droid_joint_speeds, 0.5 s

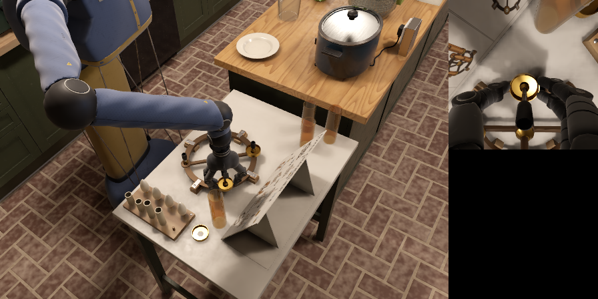R joints 92 42 -123 101 -57 -5 -65, 719 -282 55, 1 2 -100, -84 -55 -2, 52, tips 0 -37 176, 15 36 178, -15 38 178. Torso joints 845. Base. Camera 1180 -1000 1255, -34 54 -77, 88 46 -7

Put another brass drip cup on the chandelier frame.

[0.05, 0.02, 0.02, 0.05, -0.06, 0.02, 0.04, 0.60, 0.000, -0.021, 0.003, 0.000, 0.020, 0.003, 0.000, 0.020, 0.002, 0.000, 0.000, 0.000, 0.000]
